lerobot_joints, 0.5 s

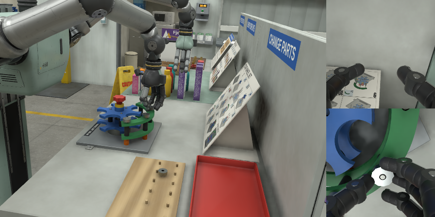R joints 118 1 -112 90 -69 28 118, 504 42 115, 0 -1 -100, 49 87 -1, 20, tips 0 -17 144, 23 8 144, 0 21 147, -23 7 142. L joints 136 32 -139 83 -75 40 39, 588 327 215, 0 -1 -100, 0 100 -1, 41, tips 0 30 145, 23 -102 129, 0 -28 146, -23 -100 131. Torso joints 673. Base. Camera 704 -1021 495, -13 93 -34, 98 16 6
{"right_j1.pos": 118.2, "right_j2.pos": 1.4, "right_j3.pos": -111.9, "right_j4.pos": 89.9, "right_j5.pos": -69.3, "right_j6.pos": 28.3, "right_j7.pos": 117.6, "right_grip.pos": 15, "right_thumb_x.pos": 0.0, "right_thumb_y.pos": -16.6, "right_thumb_z.pos": 144.2, "right_index_x.pos": 23.0, "right_index_y.pos": 8.3, "right_index_z.pos": 144.0, "right_middle_x.pos": 0.0, "right_middle_y.pos": 20.6, "right_middle_z.pos": 146.9, "right_ring_x.pos": -23.0, "right_ring_y.pos": 6.9, "right_ring_z.pos": 142.5, "left_j1.pos": 136.3, "left_j2.pos": 32.4, "left_j3.pos": -139.1, "left_j4.pos": 82.5, "left_j5.pos": -75.3, "left_j6.pos": 40.2, "left_j7.pos": 38.8, "left_grip.pos": 32, "left_thumb_x.pos": 0.0, "left_thumb_y.pos": 30.2, "left_thumb_z.pos": 144.9, "left_index_x.pos": 23.0, "left_index_y.pos": -102.1, "left_index_z.pos": 129.4, "left_middle_x.pos": 0.0, "left_middle_y.pos": -28.1, "left_middle_z.pos": 146.4, "left_ring_x.pos": -23.0, "left_ring_y.pos": -100.5, "left_ring_z.pos": 131.1, "t1.pos": 673.1, "forward.pos": 0.0, "left.pos": 0.0, "turn_left.pos": 0.0}

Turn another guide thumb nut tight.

{"right_j1.pos": 117.9, "right_j2.pos": 1.5, "right_j3.pos": -111.8, "right_j4.pos": 89.4, "right_j5.pos": -69.2, "right_j6.pos": 28.2, "right_j7.pos": 118.2, "right_grip.pos": 18, "right_thumb_x.pos": 0.0, "right_thumb_y.pos": -17.6, "right_thumb_z.pos": 144.2, "right_index_x.pos": 23.0, "right_index_y.pos": 11.2, "right_index_z.pos": 144.5, "right_middle_x.pos": 0.0, "right_middle_y.pos": 22.7, "right_middle_z.pos": 147.0, "right_ring_x.pos": -23.0, "right_ring_y.pos": 8.9, "right_ring_z.pos": 142.5, "left_j1.pos": 136.2, "left_j2.pos": 32.3, "left_j3.pos": -139.1, "left_j4.pos": 82.4, "left_j5.pos": -75.3, "left_j6.pos": 40.2, "left_j7.pos": 38.7, "left_grip.pos": 33, "left_thumb_x.pos": 0.0, "left_thumb_y.pos": 30.4, "left_thumb_z.pos": 145.2, "left_index_x.pos": 23.0, "left_index_y.pos": -101.5, "left_index_z.pos": 129.7, "left_middle_x.pos": 0.0, "left_middle_y.pos": -28.4, "left_middle_z.pos": 146.3, "left_ring_x.pos": -23.0, "left_ring_y.pos": -103.6, "left_ring_z.pos": 128.0, "t1.pos": 673.1, "forward.pos": -0.1, "left.pos": 0.1, "turn_left.pos": 0.0}
